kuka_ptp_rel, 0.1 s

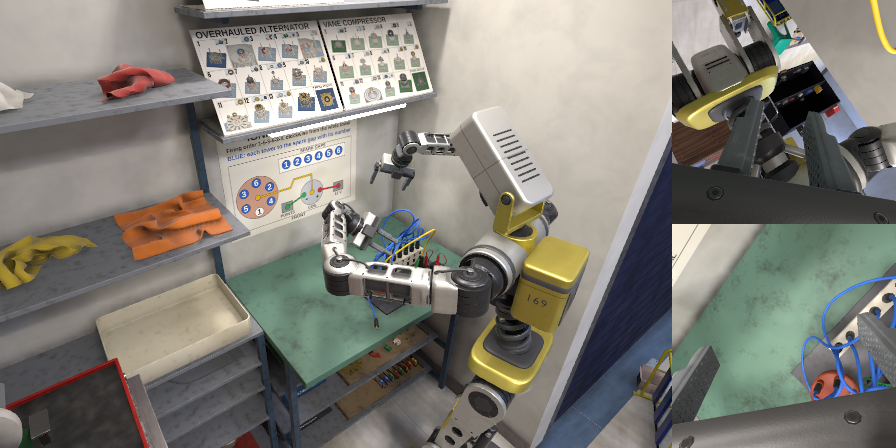R joints 113 38 -95 92 81 -90 -77, 552 -203 386, 44 -16 -88, -72 -65 -24, 110. L joints 85 26 -84 76 -38 96 -143, 380 26 305, -70 -47 -53, 0 -75 66, 32. Torso joints 476. Base. Camera -195 961 1043, 56 -65 -52, -76 -65 -1

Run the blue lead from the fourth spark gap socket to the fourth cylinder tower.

R: PTP_REL {A1 -0.16, A2 0.10, A3 -0.09, A4 0.22, A5 -0.15, A6 0.17, A7 0.17}
L: PTP_REL {A1 -0.01, A2 -1.85, A3 -1.76, A4 0.11, A5 -5.02, A6 -0.07, A7 -1.77}
SET_torso({t1 2.0})
